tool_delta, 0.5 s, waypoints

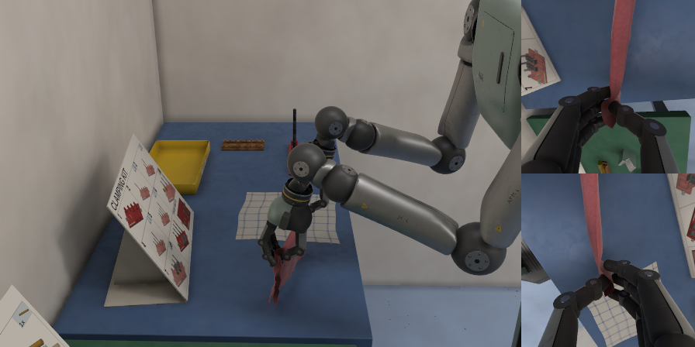R 95 710 1266, -25 97 -3, -91 -23 34, 0, tips 0 -6 142, 23 3 144, 0 12 147, -23 3 144. L 25 708 1064, -25 97 6, 91 25 -34, 0, tips 0 9 142, 23 -1 144, 0 -8 147, -23 -1 144. Base. Camera 1699, -1 43 90, 100 2 0

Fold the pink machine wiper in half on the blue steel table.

R507494467494505503500t500506497i500499500m500492497r500500500 L496497470508498504500t500493497i500500500m500509497r500500500 B500500500
